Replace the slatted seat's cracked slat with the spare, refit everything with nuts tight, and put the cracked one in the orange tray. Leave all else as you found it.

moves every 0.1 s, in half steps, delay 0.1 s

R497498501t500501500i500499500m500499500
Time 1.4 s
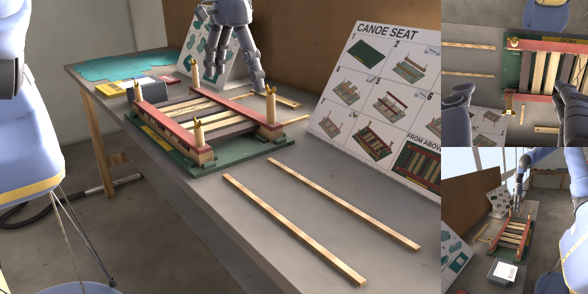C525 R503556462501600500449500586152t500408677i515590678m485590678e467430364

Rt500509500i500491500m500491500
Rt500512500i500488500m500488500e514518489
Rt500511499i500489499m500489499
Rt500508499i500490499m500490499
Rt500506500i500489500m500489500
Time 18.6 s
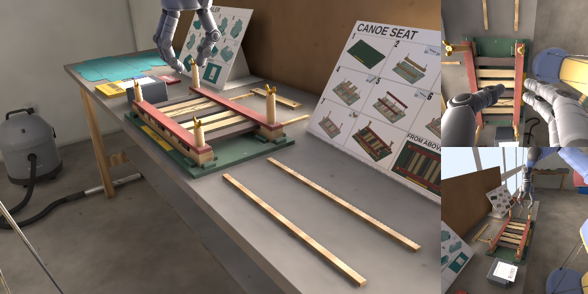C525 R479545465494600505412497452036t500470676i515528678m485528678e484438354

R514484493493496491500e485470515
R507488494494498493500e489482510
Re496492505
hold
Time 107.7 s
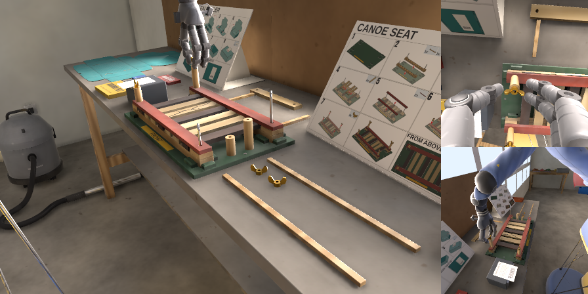C525 R473567560500600500542501409043t500466676i515532678m485532678e461435457

R495500502499610497500
R496496500499608497500
R497498501500608500500
R497498501500608500500e529546499
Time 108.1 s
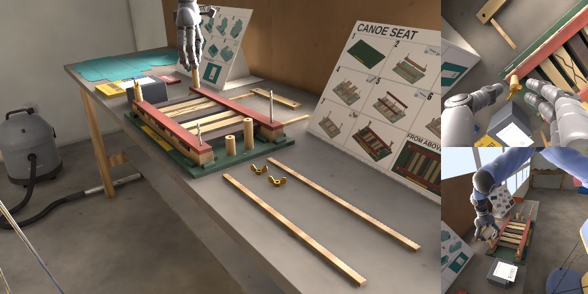C525 R473567560500600500465500406043t500466676i515532678m485532678e469443455

R497500501498610499500
R495498502498608499500
R495498502500604500500
R497498501500604500500e519538502
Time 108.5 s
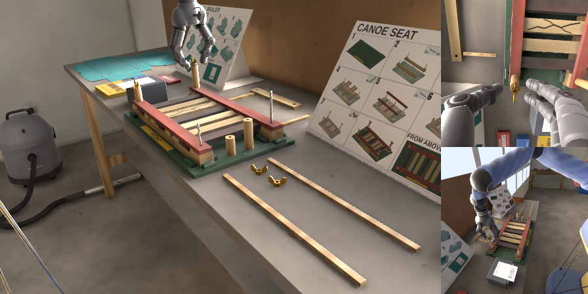C525 R473567560500600500409500459043t500466676i515532678m485532678e475452454

R498498499498602499500
R497498501498604499500
R496498500498604499500
R497498501500604500500e514536504
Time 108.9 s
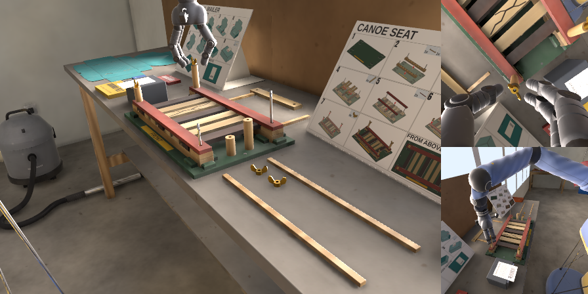C525 R473567560500600500409500541043t500466676i515532678m485532678e480461453

R497498501500604500500
R497498501500604500500
R497498501498604499500
R496498500498602499500e506526507
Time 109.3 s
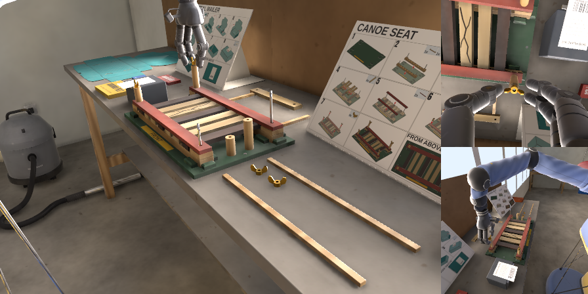C525 R473567560500600500462500592043t500466676i515532678m485532678e483468453

R496498500498596499500e500508504
R496498500501590498500
R497498501501558498500
R498500499500524500500
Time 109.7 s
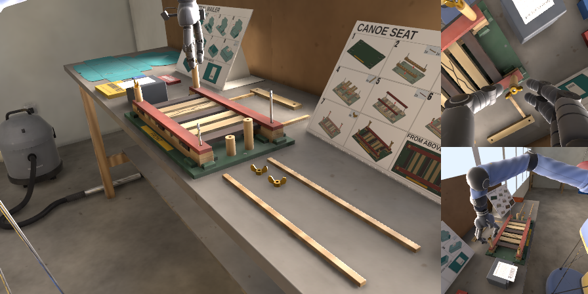C525 R473567560500600500520500598043t500466676i515532678m485532678e483471453

hold
hold
R497496501500534500500t500502500i500496500m500497500e489478504
R497496501500570500500t500504500i500495500m500495500
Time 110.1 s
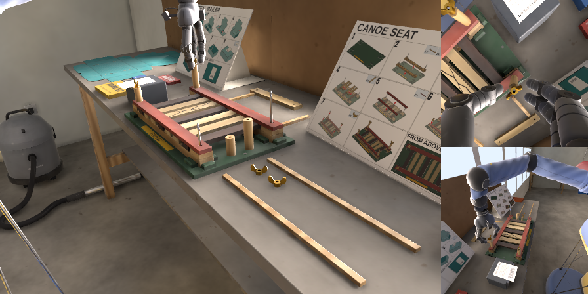C525 R473567560500600500531500595042t500467676i515532678m485531678e483469453

R497494501500590500500i500495500e500508504
R497500501500596500500t500504500i500495500m500496500
R497498501500584500500t500504500i500495500m500496500e504518506
R497500501500548500500t500504500i500495500m500496500
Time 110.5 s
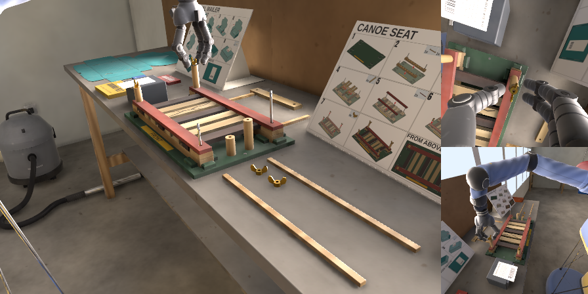C525 R473567560500600500582500558031t500472676i515525678m485526678e484471453

Rt500504500i500495500m500496500
R496498498t500504500i500495500m500496500
Rt500504500i500495500m500496500
Rt500504500i500495500m500496500
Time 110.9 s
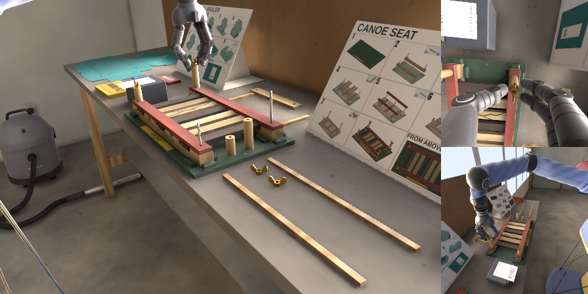C525 R473567560500600500585500553021t500477676i515519678m485521678e484471453

Rt500504500i500495500m500496500
Rt500504500i500495500m500496500
Rt500504501i500495500m500496500
Rt500501501i500495500m500496501
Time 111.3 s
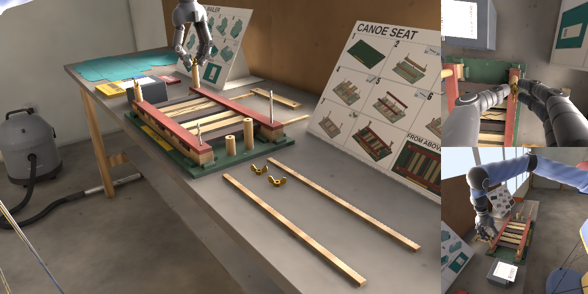C525 R473567560500600500585500553011t500481676i515513678m485516678e484471453

Rt500498500i500495500m500495500
Ri500494500m500495500
R497498501498486499500i500499500m500494500
R497498501498448499500m500495500
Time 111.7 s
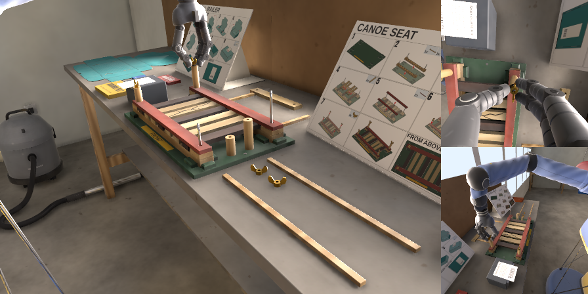C525 R473567560500600500583500556008t500479677i515510679m485511678e484471453

R496498500500414500500t500506498i500494497m500497498e489478504
R496496500502398501500t500513495i500487495m500493496
R496496500500396500500t500520492i500481492m500489494
R497496501500396500500e488474503
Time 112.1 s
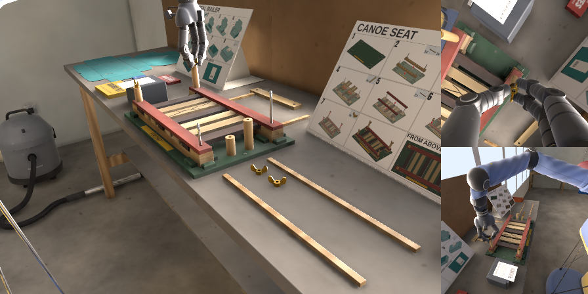C525 R473567560500600500531500595003t500482676i515510679m485506676e482466453

R497496501500396500500i500481492
R497496501502398501500e486470503
R498496499502398501500
R498496499500396500500i500481491
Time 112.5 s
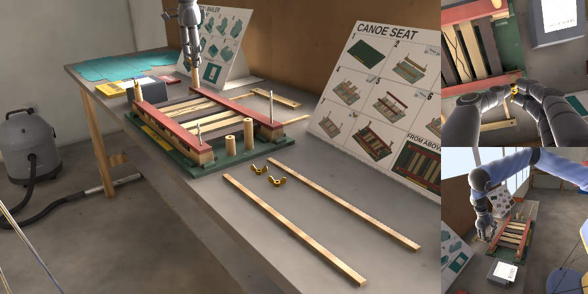C525 R473567560500600500459500591002t500483676i515510679m485506676e479459453

R498496499500396500500e479468508
R497496501500396500500
R498496499500396500500
R498496499500394500500e475466507
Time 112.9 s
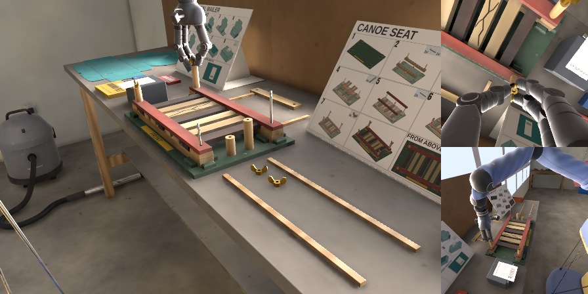C525 R473567560500600500407500538002t500483676i515510679m485506676e474451454

R498496499500392500500
R498496499500392500500
R498496499502392501500e469462511
R498496499502392501500
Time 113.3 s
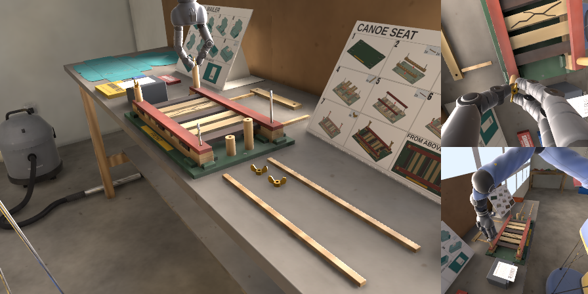C525 R473567560500600500404500471002t500483676i515510679m485506676e470445455

R498496499500390500500
R499496502500386500500
R499496502500386500500e457464519
R498496499500388500500
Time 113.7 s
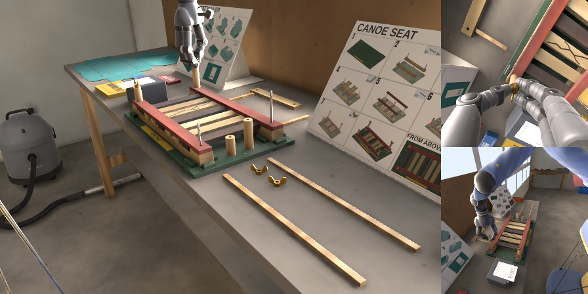C525 R473567560500600500463500407002t500483676i515510679m485506676e460435457

R496496498500386500500
R497496501502386501500
R497496501502386501500e451470522
R499496502500386500500
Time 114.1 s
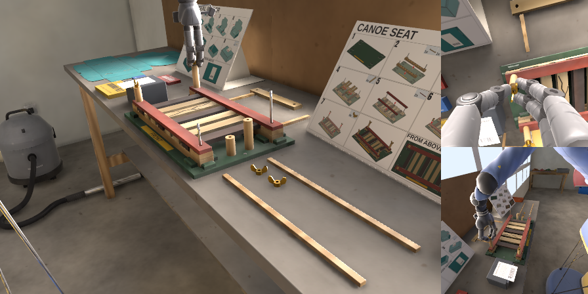C525 R473567560500600500543500410002t500483676i515510679m485506676e451427461

R497496501500388500500
R497496501502388501500
R498496499502392501500
R498496499502400501500e465490520
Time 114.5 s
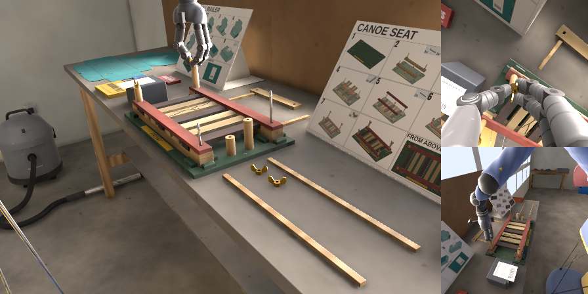C525 R473567560500600500591500459002t500483676i515510679m485506676e442422464

R498496499500430500500e484498511
R498496499500468500500
hold
hold
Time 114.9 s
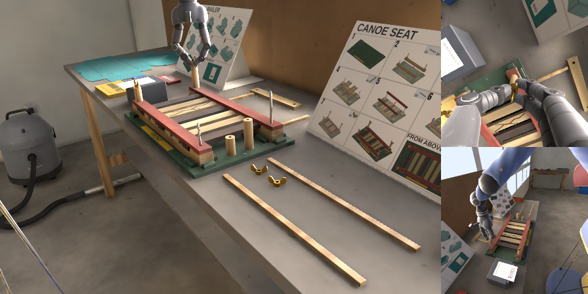C525 R473567560500600500600500500002t500483676i515510679m485506676e437420466

hold
hold
hold
R498494499
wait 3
Rt500511496i500487494m500494498
Rt500503499i500497499m500499500e516510498
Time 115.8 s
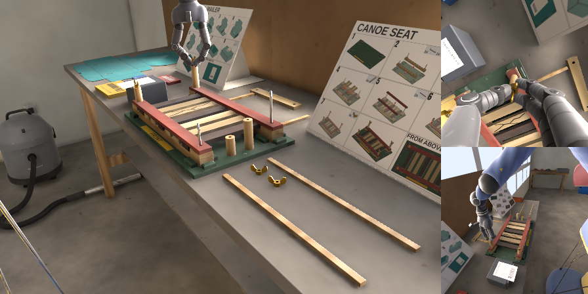C525 R473567560500600500600500499002t500483676i515510679m485506676e437420466

Rt500499500i500501500m500501500e522512494
Rt500498500i500502500m500502500e522512494
Rt500497499i500503499m500503499
R497496501501506498500t500495500i500506499m500507500e516512498
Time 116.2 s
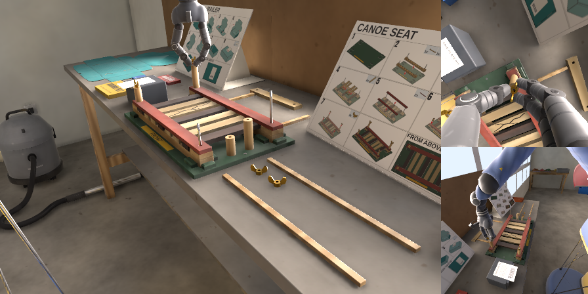C525 R473567560500600500600500499007t500480676i515513680m485508677e441421464

R497498503501538498500t500486500i500517499m500518501e553532484
R497500501500574500500t500485501i500518500m500521502
R499500497500596500500t500491500e564546482
R498498499498600499500t500498500m500509500
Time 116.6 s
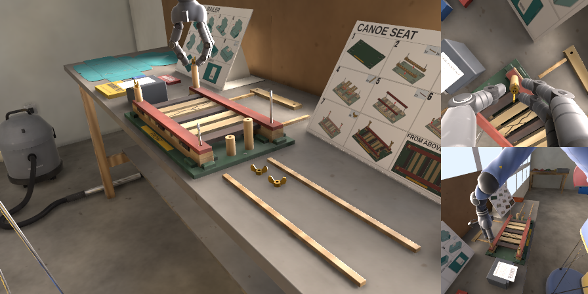C525 R473567560500600500594500465038t500466676i515529679m485526678e451427460

R496496500498602499500i500502499m500504500
R495498502498600499500
R496498500498600499500
R497498501500600500500
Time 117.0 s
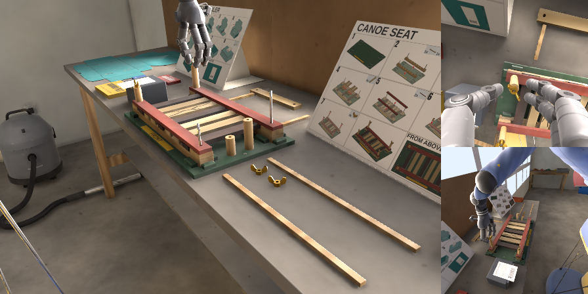C525 R473567560500600500546500411043t500466676i515532678m485531678e461435457

R497498501500602500500
R497500501498600499500e530540500
R496498500498602499500
R495498502499602497500
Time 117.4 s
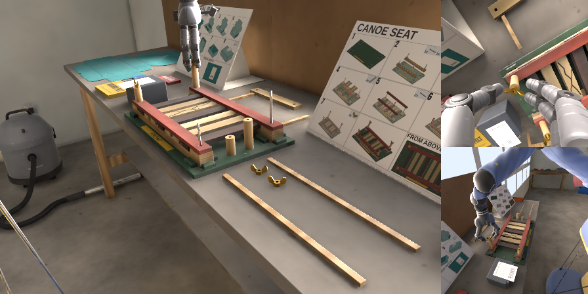C525 R473567560500600500484500401043t500466676i515532678m485531678e467441455

R497498501499602497500
R497498501498600499500e523542501
R497498501500602500500
R496498500500602500500
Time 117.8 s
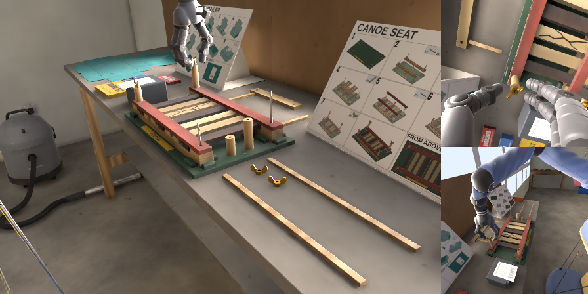C525 R473567560500600500416500445043t500466676i515532678m485532678e474450453

R497498501498602499500e518538503
R497498501498596499500
R497498501498564499500
R497500501500526500500
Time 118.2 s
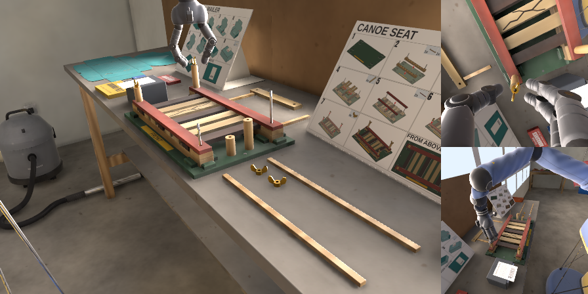C525 R473567560500600500401500512043t500466676i515532678m485532678e478457453

R497498501
hold
hold
hold
R497500501
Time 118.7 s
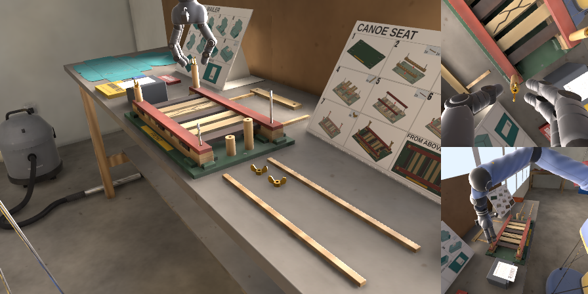C525 R473567560500600500401500517043t500466676i515532678m485532678e478457453

hold
R496500500
hold
hold
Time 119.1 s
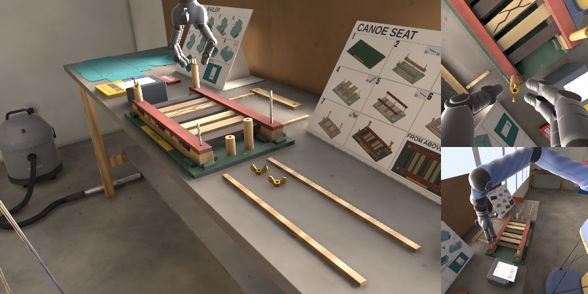C525 R473567560500600500401500517043t500466676i515532678m485532678e478457453

hold
R500496504500520500500t500505500i500496500m500496500e487486510
R501496509500542500500e474470515
R502492512500554500500t500505500i500496500m500496500e476474516
R502492512500558500500t500504500i500496500m500496500
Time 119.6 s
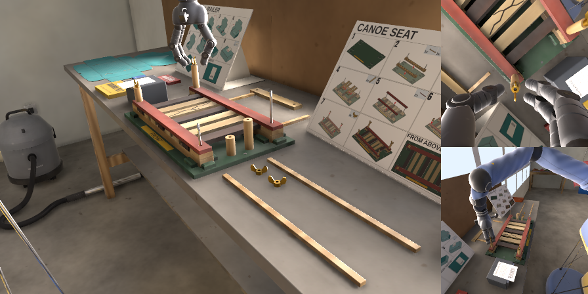C525 R473567561500600500406500535036t500470676i515529678m485528678e474452455

R502494510500560500500t500504500i500496500m500496500
R504496511500560500500t500504500i500496500m500496500e512538512
R502496510498554499500t500504500i500496500m500496500e510536513
R501494509499544497500t500504500i500496500m500496500
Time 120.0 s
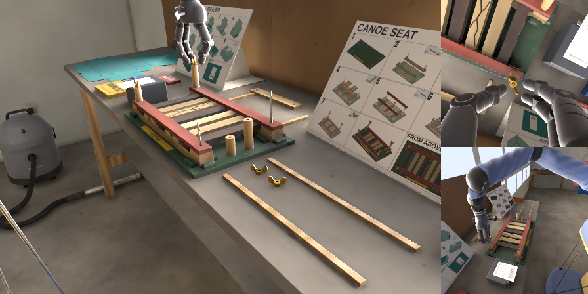C525 R474566563499600500426499567028t500475676i515525678m485524678e476456456

R495496507501526498500t500504500i500496500m500496500
Rt500504500i500496500m500496500
R497498501500500500500t500504500i500496500m500496500
Rt500504500i500496500m500496500
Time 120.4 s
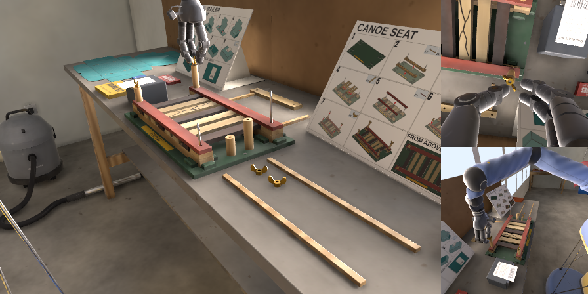C525 R475566564500600500442500581017t500480676i515520678m485519678e477459457

R497498501t500504500i500496500m500496500
Rt500504500i500496500m500496500
Rt500505500i500496500m500496500
Rt500505500i500496500m500496500
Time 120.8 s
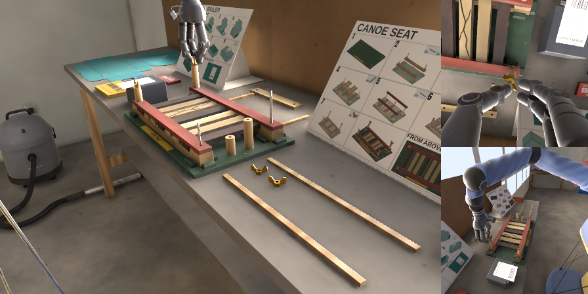C525 R475566564500600500442500581008t500484677i515515678m485515678e476459457

Rt500505500i500496500m500496500
Rt500506499i500496500m500496500
Ri500496500m500495500
Ri500496500
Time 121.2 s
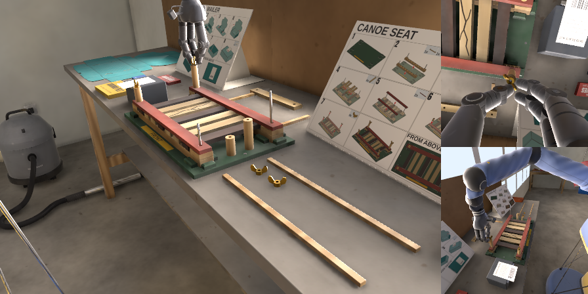C525 R475566564500600500441500581000t500489677i515511678m485510678e476459457

Rt500503499i500499500m500499500
R496498500500496500500t500508496i500495497m500496497
R493498501500476500500t500511495i500494497m500494497
R490496502500450500500t500508497i500496498m500497498
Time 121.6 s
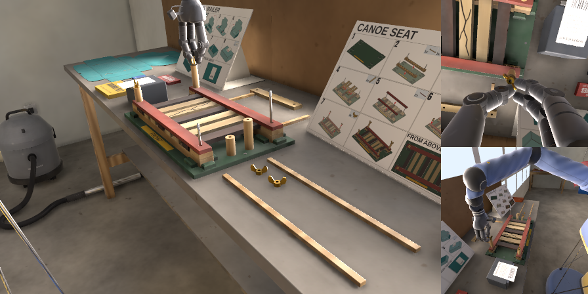C525 R475566564500600500439500579000t500492676i515508677m485506677e476459457

R483496504500422500500t500508496i500494497m500496498
R480496502500402500500t500511495i500492496m500494497e476468509
R479496498500392500500t500512494i500490496m500493497e473460508
R481496494500390500500t500514493i500489495m500492496e474460504
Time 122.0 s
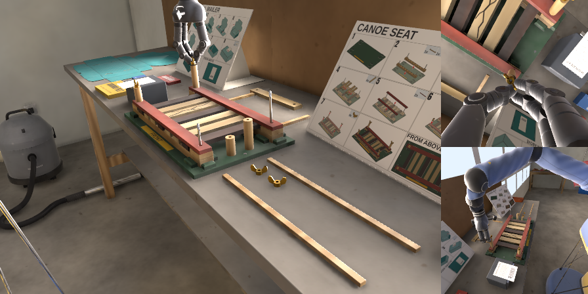C525 R472566565500600500405500532000t500493675i515508677m485505676e472452458

R482496490500386500500t500515492i500487494m500491496e476460500
R486496487500386500500e474460500
R488496486500398500500i500487494m500490496e477464499
R490496487502412501500e479468498
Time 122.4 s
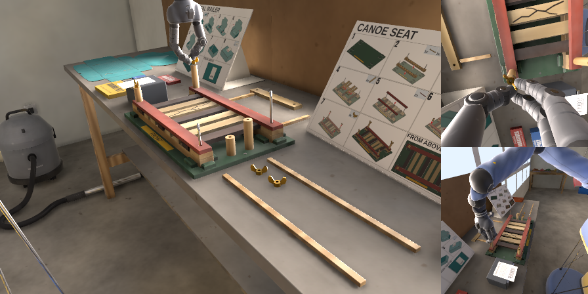C525 R469566563501600500407500463000t500494675i515508677m485504676e468444458

R494494493502446501500
R497490497500478500500
R498486499t500513494i500488495m500492496
R497484501t500507497i500492497m500496498
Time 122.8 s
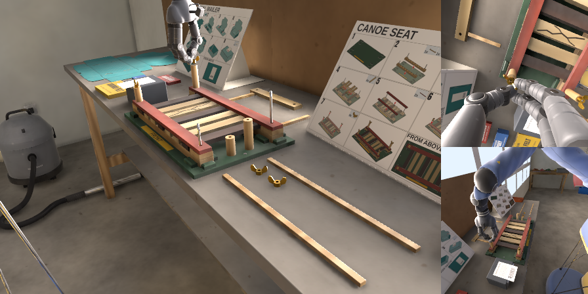C525 R468564561500600500432500427000t500494675i515508677m485504676e464438456

R497488501t500504499i500494498m500499500
hold
R497496501t500505498m500498499
Rt500506497
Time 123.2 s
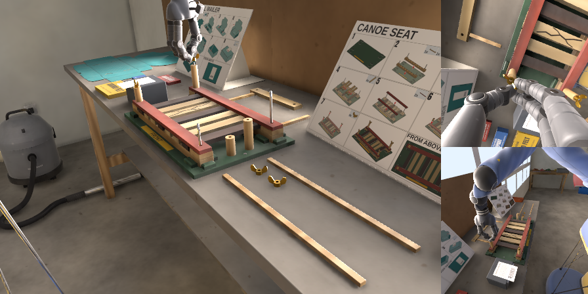C525 R468563561500600500431500427000t500493676i515508677m485505677e464438456

hold
hold
R497478503500508500500
R498462510500518500500
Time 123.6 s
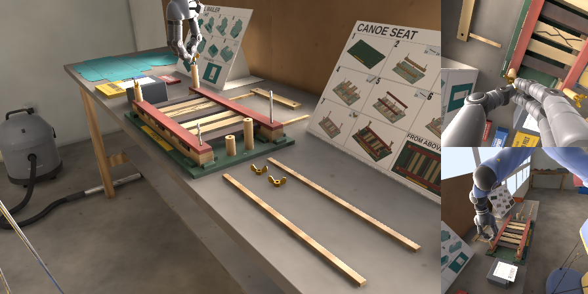C525 R468563561500600500431500427000t500493676i515509677m485505676e464438456

R497466523500542500500
R496482535500566500500
R498496549498590499500t500507497i500492497m500496499
R499498558498606499500t500508496i500491496m500494498e495556557
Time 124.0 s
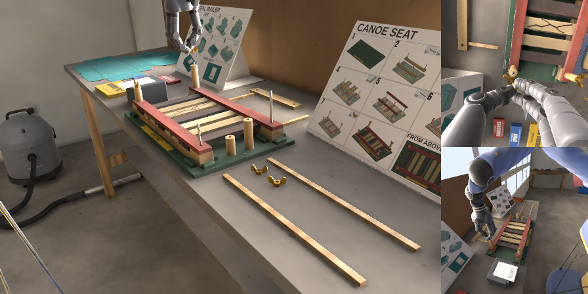C525 R468557567500600500410500457000t500493676i515509677m485505676e464442461

R495500561500614500500t500510495i500489495m500493497e492558560
R495498561501618498500t500512494i500488494m500492496e487560560
R496498559499616497500t500514493i500487494m500491496e480562561
R495498557499612497500t500515492i500485493m500490495e475558563
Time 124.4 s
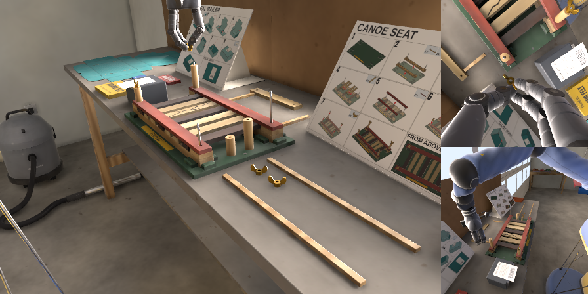C525 R468557578500600500404500527000t500494675i515508677m485504676e462450469

R496504549501594498500e466530553
R498514536501572498500e463508541
R498532521501542498500e477512527
R497552507500520500500e502534516
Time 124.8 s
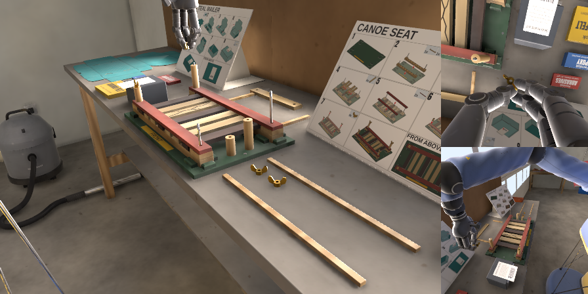C525 R468558588500600500442500582000t500494675i515508677m485504676e456456479

R499568502t500513494i500487494m500492496e515548511
R501572498t500507497i500491497m500496499e518550508
R499574497501500498500t500505498i500493497m500498499e517548507
R496572498m500498499e515548506
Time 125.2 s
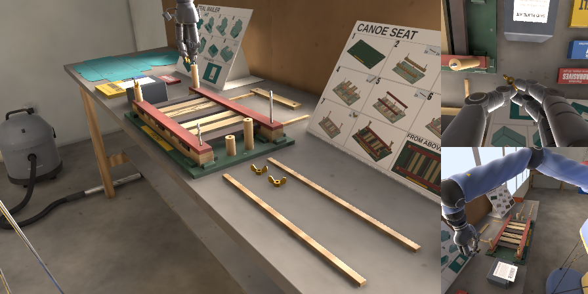C525 R468574589500600499450500587000t500494676i515508677m485504676e458466482

R496572498i500493497e512548507
R496572498
R498568499
R498562499
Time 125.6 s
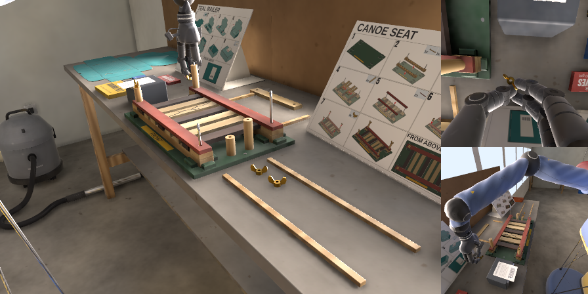C525 R468589589500600499450501587000t500493676i515508677m485505676e460475484

R498546499e512548503
R496530498
R498514499
hold
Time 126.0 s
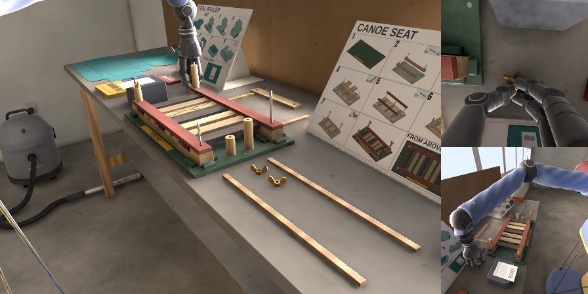C525 R468598589500600500450500587000t500493676i515508677m485505676e462481484

hold
Rt500503499i500496499m500499500
Rt500501500i500499500m500499500
Rt500498500i500502500m500502500
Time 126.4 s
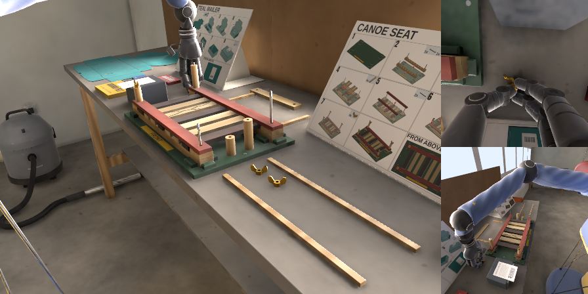C525 R468598589500600500450501587000t500493676i515508678m485505677e462481484

Rt500497500i500503500m500503500
Rt500495500i500504500m500504500
Rt500489501i500509501m500509501
Rt500479501i500518501m500517501
